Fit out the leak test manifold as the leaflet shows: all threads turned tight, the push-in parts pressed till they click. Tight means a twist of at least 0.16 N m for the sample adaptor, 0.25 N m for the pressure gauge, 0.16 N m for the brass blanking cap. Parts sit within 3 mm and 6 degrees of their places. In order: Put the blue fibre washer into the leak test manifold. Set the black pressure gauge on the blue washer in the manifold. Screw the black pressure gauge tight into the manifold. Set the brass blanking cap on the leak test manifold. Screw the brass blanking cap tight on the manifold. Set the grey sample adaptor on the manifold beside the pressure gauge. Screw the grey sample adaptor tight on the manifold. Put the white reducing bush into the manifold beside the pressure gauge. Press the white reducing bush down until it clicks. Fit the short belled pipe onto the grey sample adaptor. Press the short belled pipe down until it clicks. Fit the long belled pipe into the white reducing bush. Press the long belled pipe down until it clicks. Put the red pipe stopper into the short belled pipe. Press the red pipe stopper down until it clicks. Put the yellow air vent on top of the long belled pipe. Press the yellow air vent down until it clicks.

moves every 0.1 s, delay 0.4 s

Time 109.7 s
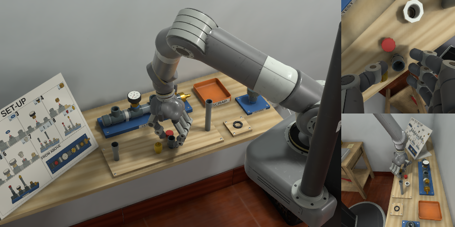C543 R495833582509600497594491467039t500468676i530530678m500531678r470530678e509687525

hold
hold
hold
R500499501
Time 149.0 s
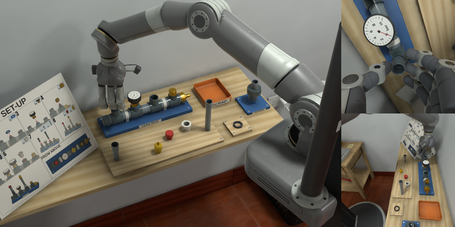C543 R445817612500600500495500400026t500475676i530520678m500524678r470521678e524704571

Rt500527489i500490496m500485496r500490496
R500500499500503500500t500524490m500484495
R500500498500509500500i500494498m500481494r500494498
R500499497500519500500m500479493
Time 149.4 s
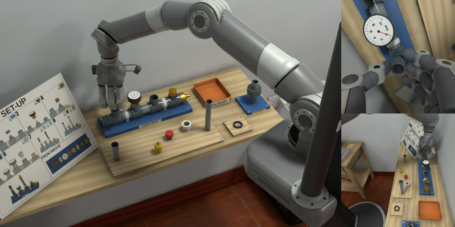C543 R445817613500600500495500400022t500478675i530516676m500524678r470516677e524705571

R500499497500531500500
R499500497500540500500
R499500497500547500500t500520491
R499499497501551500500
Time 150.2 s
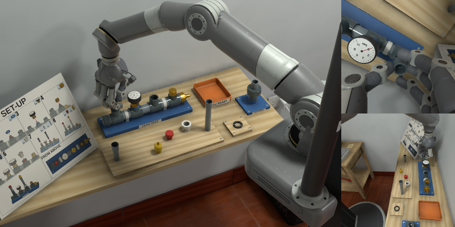C543 R446817613500600500422500437021t500481674i530507673m500525678r470507673e521703567

R497500500500554500500t500518492i500501500
R498500501501554500500t500518493m500481494r500501500
R498500501501554500500t500517493m500482494
R498500502500554500500i500501500
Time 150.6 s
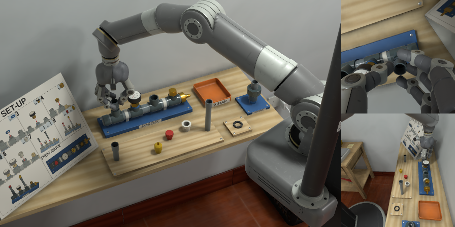C543 R446817612500600499403500524021t500480675i530507674m500525678r470508674e518703563

R499500503500554500500r500501500
R499500503500554500500
R500500503500554499500
R500500503500554499500
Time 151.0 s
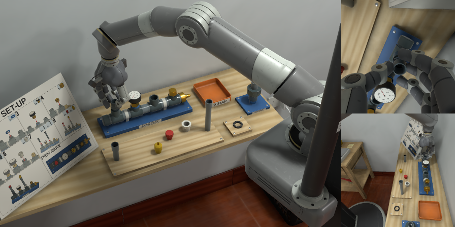C543 R445817612500600500442500582021t500480675i530508674m500525678r470508674e515703558

R501500503501554500500
R502500503501554500500
R502500503500555500500
R503500503500555500500
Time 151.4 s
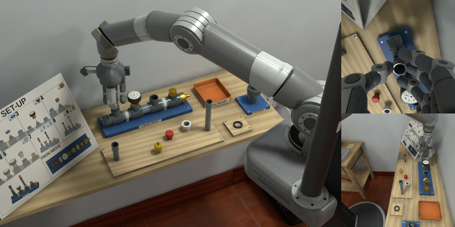C543 R445817611500600499520501598021t500480675i530508674m500525678r470509674e511704553

R503500502500554500500
R503500502500551500500
R504500501500543500500
R504500501500530499500
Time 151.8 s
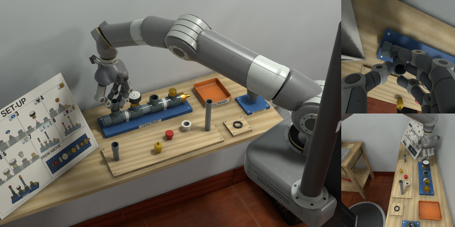C543 R444817612500600500586500552021t500480675i530508674m500525678r470509674e508706549

R504500501500515499500
R504500502500505500500m500481494r500499500
hold
hold
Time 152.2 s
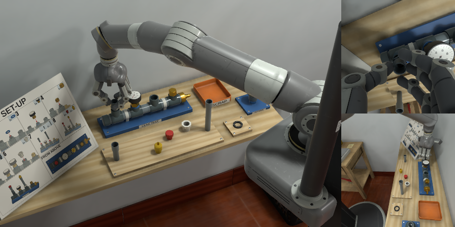C543 R444817612500600500600500492021t500480675i530508674m500525678r470509674e506709545

R504500502500505500500t500522490i500498499m500480493r500498499
R504500502500510500500t500528487i500494498m500476492r500495498e497503496
R504500502500515499500t500529486m500475491r500494498
R504500502500519499500t500529485i500495498m500474490r500495498
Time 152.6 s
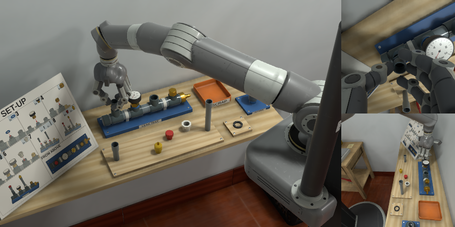C543 R444817612500600500599500489021t500480675i530508674m500524678r470508674e506709545

R505500502500522500500t500529486m500473490
R506499502500524500500t500528486
R506499502500525500500
R507499503501524499500
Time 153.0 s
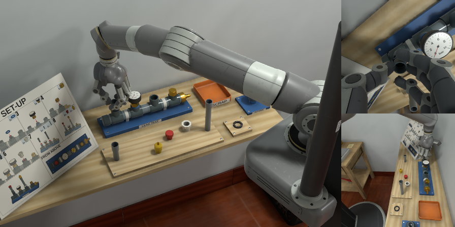C543 R444818612500600500595500469020t500481675i530503672m500525679r470503672e504711543

R507499503501521499500m500473490
R508499504500516499500t500529484m500478492
R509499504500510500500i500501501
hold
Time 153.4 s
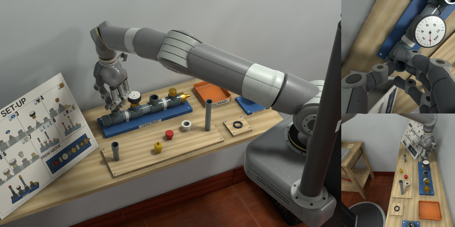C543 R443817611500600500579500439018t500482675i530501671m500523678r470502672e503712541

R509499503
hold
R502499500500500500500
hold
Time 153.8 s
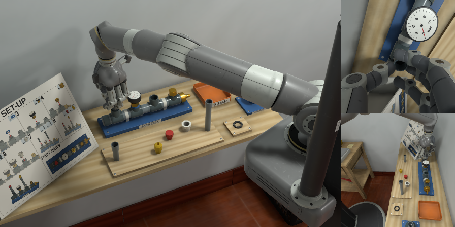C543 R443818611499600500570500429017t500483674i530501671m500523678r470502672e503713540

hold
hold
R501499500500500500500
hold
hold
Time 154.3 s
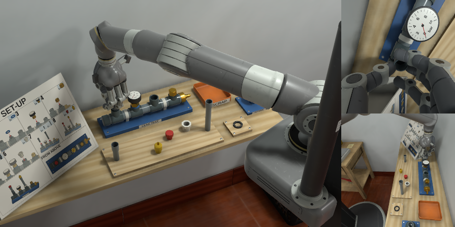C543 R443818612499600499571500429017t500484674i530501672m500524678r470502672e503714541

hold
R501499500500500500500
Rt500526486i500499500m500475492
hold
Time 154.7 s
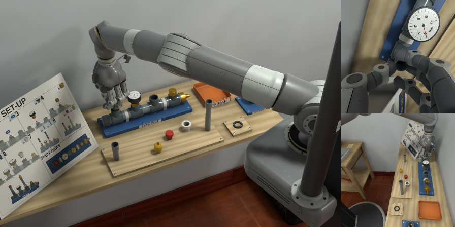C543 R443818612500600499571500430017t500484674i530502672m500525679r470502672e503714542

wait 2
R506499500501502500500t500514493m500485496
R510499501501503500500t500501500i500499500m500498500
R510499502501503500500t500499500i500502500m500502500r500501500
R509499503t500500499i500505501m500504500r500503500
Rt500500498i500506501m500505500r500505500
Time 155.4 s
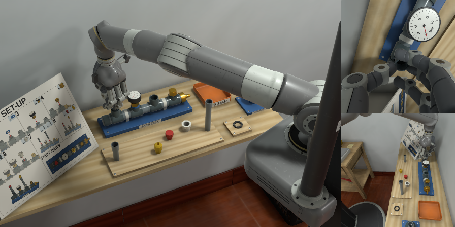C543 R442818612500600499571499430017t500485674i530502672m500525679r470502672e503714541

R505499502500500500500t500497499i500513503m500507500r500513503
R504488501501497500500t500487499i500524504m500512499r500524505
R504474499502493500500t500485500i500523504m500508499r500523505
R508461496504482501500i500517503m500502499r500517503
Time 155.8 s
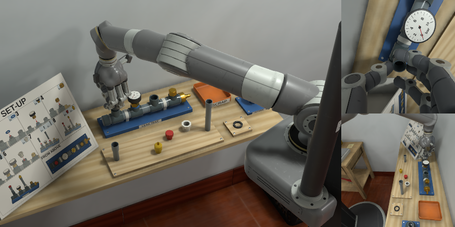C543 R445817612500600500570500428027t500477676i530505672m500528679r470504672e503713540

R515455495507469501500t500495501i500509502m500497500r500509502
R525461495509458500500t500500501i500505501m500497500r500505501
R534473494511450498500
R538487494512447495500t500501500r500502500
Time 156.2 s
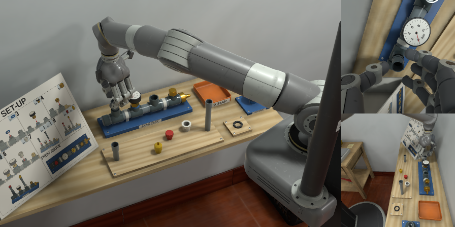C543 R447807612498600503579503439050t500464675i530529677m500537678r470529677e505703537

R539496493512446492500
R539505493512447489500
R540511494511448487500
R540517493510448485500
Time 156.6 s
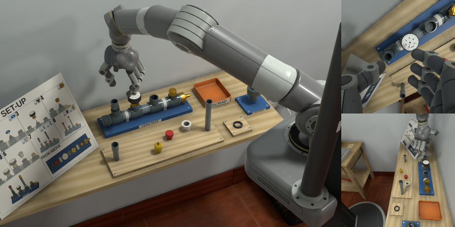C543 R458795610493599515600507498047t500464676i530533678m500534678r470533678e515678528

R540520493509448483500
R540523494507448481500
R540526494506449479500
R539530494504449477500
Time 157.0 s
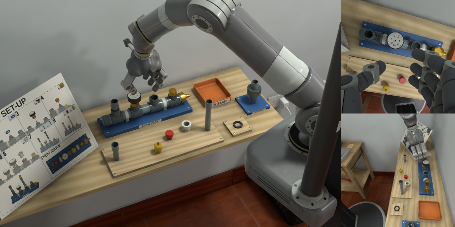C543 R478799607492596528561482577047t500464676i530534678m500534678r470534678e526666529

R537532494503450476500
R534534495501452476500
R529535495499455477500
R521530497498465481500
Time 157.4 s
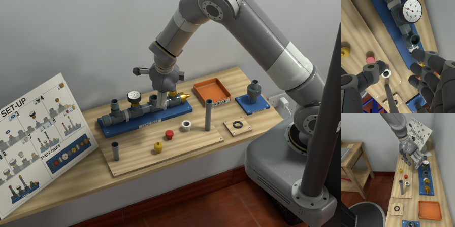C543 R496811604498594533479467592047t500464676i530534678m500534678r470534678e528665533

R512523499498476486500
R505512500499488493500
hold
R500500499500500500500
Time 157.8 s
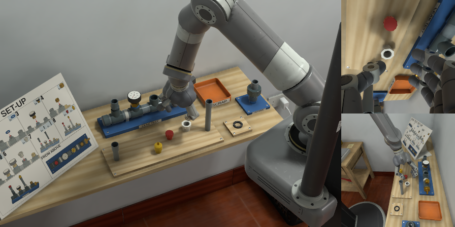C543 R508824603506594534422483561047t500464676i530534678m500534678r470534678e522673537

hold
hold
hold
R500510501
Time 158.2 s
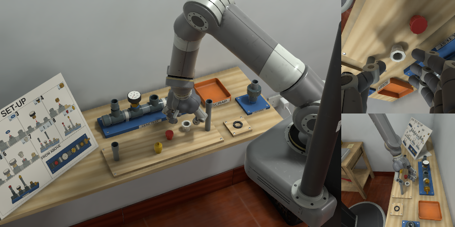C543 R510828603509594534412491547047t500464676i530534678m500534678r470534678e521675538

R500521501
R500522500
R500515499
R500507500
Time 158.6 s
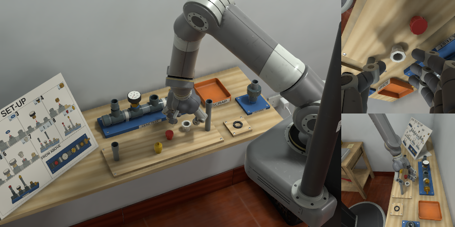C543 R510829602509594534412491547047t500464676i530534678m500534678r470534678e520677538

hold
hold
hold
Rt500504500i500497500m500496500r500496500
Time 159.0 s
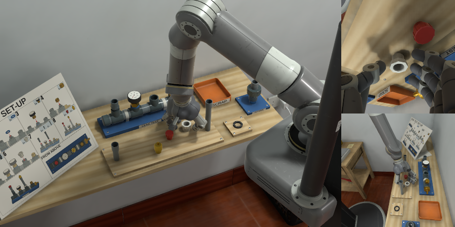C543 R510837602509594534412491547047t500464676i530534678m500534678r470534678e515683539

Rt500512500i500489500m500488500r500488500
Ri500489500
Rt500503499i500499500m500498500r500499500
Rt500506497i500499499m500497498r500499499
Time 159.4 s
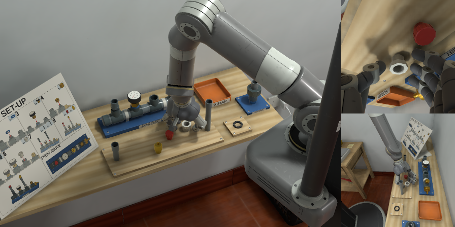C543 R510837603509594534412491547046t500464676i530533678m500533678r470533678e516683539

Rt500511496i500497499m500494498r500497499
R500499500t500512497i500495499m500492498r500495499
R500491500i500495499m500491498r500495499
R500482500i500496499m500488497r500496499
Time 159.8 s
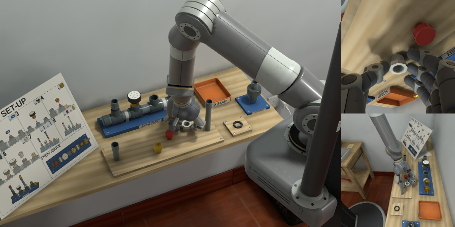C543 R510837603509594534412491547031t500473675i530525677m500527678r470525677e516683539

R501477500t500509497m500486496r500497499
R501478499
R500487500i500498500r500498500
R499496500
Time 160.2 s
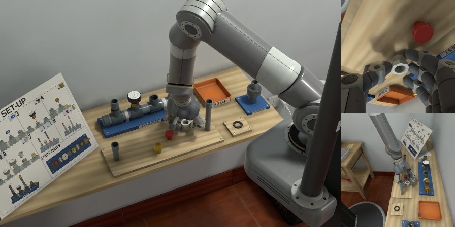C543 R510832603509594534412491547030t500476675i530520676m500529679r470520676e518679539

hold
R500500500
R500498500500499500500
R496490500497492499500m500485496
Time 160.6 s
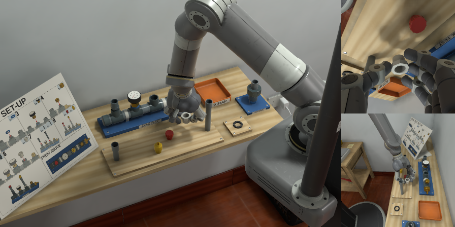C543 R510827602509594534412491547029t500476675i530518676m500529679r470518676e521674538

R490482500495483498500
R486480503493476498500
R481482504492472498500
R478483506492470498500
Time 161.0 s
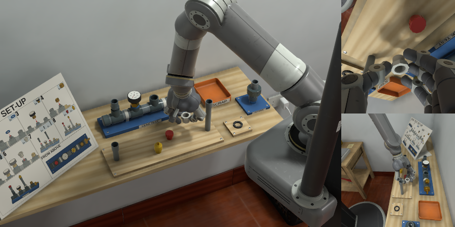C543 R509826602508594533410493543029t500476675i530518676m500529679r470517676e524672539

R478485508492469499500
R478487510493468501500
R479488513493467502500
R480490515494467503500
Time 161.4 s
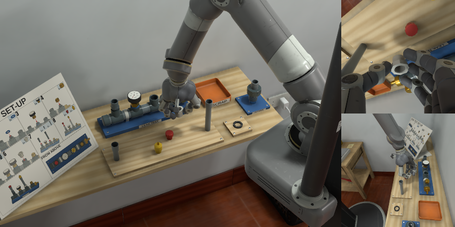C543 R499817604499597523400499498029t500476675i530518676m500529679r470517676e539666552

R482493517495466504500
R483494518496466504500
R485496521497466506500
R487498522498465507500e539535542
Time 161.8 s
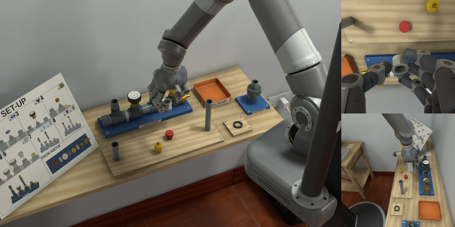C543 R491812608489599512410496456029t500476675i530518676m500529679r470517676e554668569

R489500524499465508500e541543542
R492503526500466509500e535545535
R493506525501467510500e531550531
R495510520502472510500e525547525
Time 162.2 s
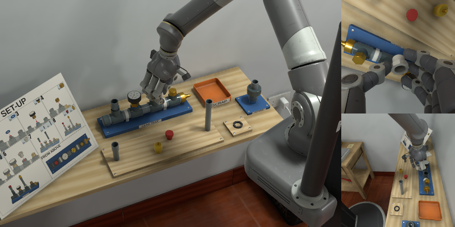C543 R483810618478597497452487413029t500476675i530518676m500529679r470517676e568680586

R499515515502478508500
R500512508501486505500
R499505502
hold
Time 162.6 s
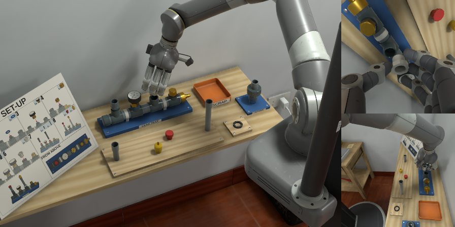C543 R481812627469594487493484401029t500476675i530518676m500529679r470517676e581700599

hold
R500504499501501501500t500509498m500484495
R500508499
R500508499
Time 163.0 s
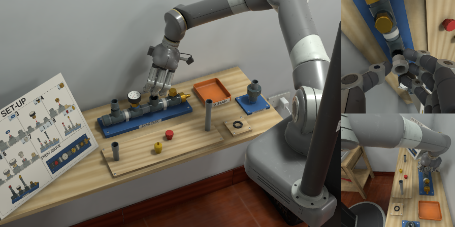C543 R481815629467593484506485401029t500476675i530518676m500529679r470517676e583706602

R500506500
R500505500
R500505500
R500507500
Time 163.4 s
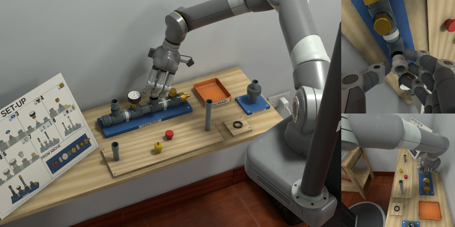C543 R480818629466593485505486401029t500476675i530518676m500528678r470517676e583707602

R501509500
R501509500
R500508500
R500505500
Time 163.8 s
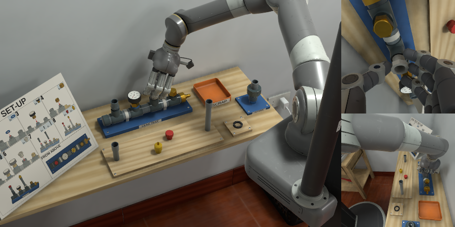C543 R481821629466593485505486401029t500476675i530518676m500528678r470517676e582709602

hold
hold
Rt500507498i500499500m500488497
Rt500502499i500499500m500496499
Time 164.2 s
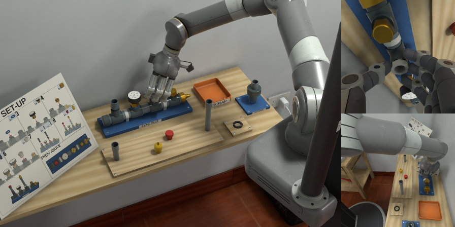C543 R481824629466593485505486401029t500476675i530518676m500528678r470517676e582711603

Rt500499500i500501500m500501500r500501500
R500499499t500498500i500503500m500502500r500502500
R500493498503501500500t500497500i500505500m500503500r500504500
R499487496508501500500t500496500i500505500m500504500r500505500
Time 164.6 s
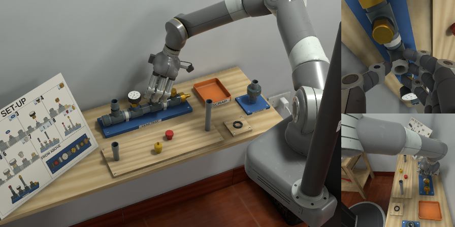C543 R481824629466593485505486401030t500475676i530517676m500529678r470517676e582711603

R499485494511501500500t500494500i500509501m500504499r500509501
R499487494510502500500i500508501m500501499r500509501
R500492497506501500500i500506501m500497499r500507501
Ri500504501m500497500r500504501
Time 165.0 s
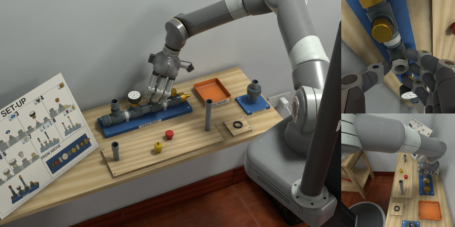C543 R481821628466594491504492400037t500472676i530521676m500532679r470521676e582705601

hold
hold
Rt500504500i500497500m500497500r500497500
Rt500512500i500489500m500489500r500489500
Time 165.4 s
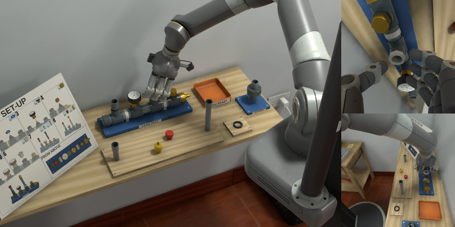C543 R480818627466594500503501400041t500468676i530529677m500532678r470530677e580697598

Rm500489500r500489500
Rt500512500i500489500m500488500r500488500
Rt500501500i500501500m500499500r500499500
Rt500504499i500498500m500498500r500498500
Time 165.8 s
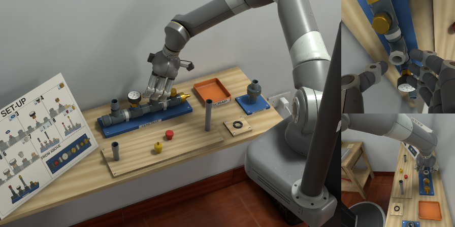C543 R480818627466594500503501400033t500471676i530527678m500528678r470527678e581697598

Rt500503500i500497500m500497500r500497500
Rt500504500m500495500r500495500
Rt500504500i500496500m500495500r500495500
Rt500501500i500499500m500499500r500499500
Rt500506498i500497499m500497499r500497499
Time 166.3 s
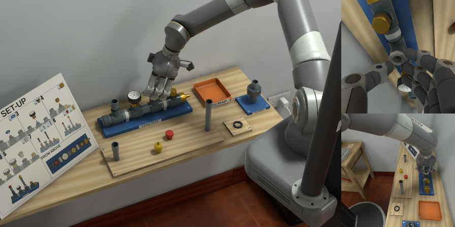C543 R480818627466594500503501400016t500480675i530519678m500519678r470518678e581697598

Rt500501500i500499500m500499500r500499500
Rt500505498i500497499m500497499r500497499
Rt500499501i500499500m500499500r500500501
Rt500502500m500499500r500499500
R500503500t500506498i500498499m500497499r500497499
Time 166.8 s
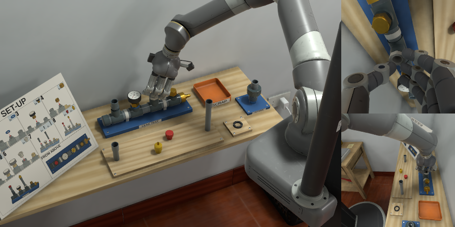C543 R480818627466594500503501400003t500487674i530514677m500513677r470512677e581697598

R500506500t500498501i500500501m500500501r500501500
R500508500i500500501m500501501
R500508500
R500511500m500503501
R500514500t500496502m500504502
R501516500t500494503m500506503
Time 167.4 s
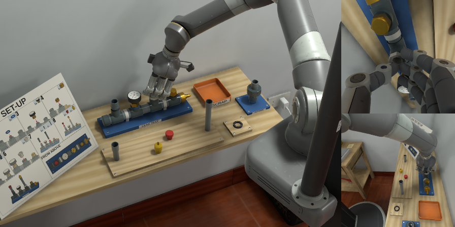C543 R480819627466594500503501400000t500488674i530513678m500510677r470512678e580698598

R501519500t500493503m500507503
R501519501m500508504
R501519501t500491504m500509505
hold
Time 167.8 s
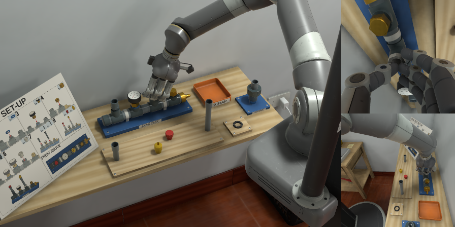C543 R480820627465594501503502400000t500489674i530513678m500509675r470513678e580699599

Rt500489505m500510506
R501517501t500483505i500505500m500517507r500505500
R501507501t500471504i500513500m500529506r500513500
R500494499499501499500t500464503i500515500m500533506r500516500
R495479491499503500500t500462503m500537506
R490470481499505500500t500475501i500506500m500515501r500506500
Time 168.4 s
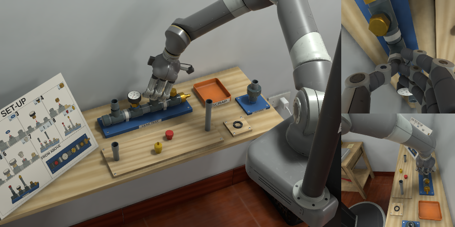C543 R480820627465594501503502400000t500489674i530514678m500509675r470514678e579699599

R482473465498506500500t500502499m500495498e489473485
R476484455498507501500t500512499m500489498e480477484
R475494452498508501500t500513499e474479482
R475497452498507500500t500508500m500495499
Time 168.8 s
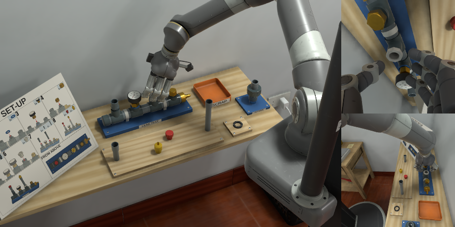C543 R478813622465594501498500400063t500455677i530528678m500541680r470529678e579692595

R475500451497507500500
R475503451497507501500
R476506452498507501500t500501500
R476508453498507501500
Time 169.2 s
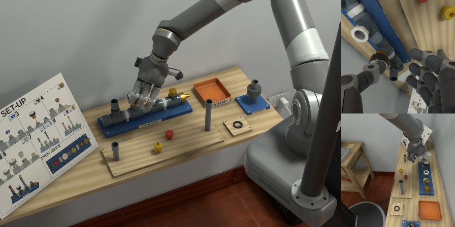C543 R467808602465594502487497401041t500466676i530529678m500531678r470529678e568682587

R477512455498508501500
R480517460497507501500
R486519472498505501500
R493518485499504500500
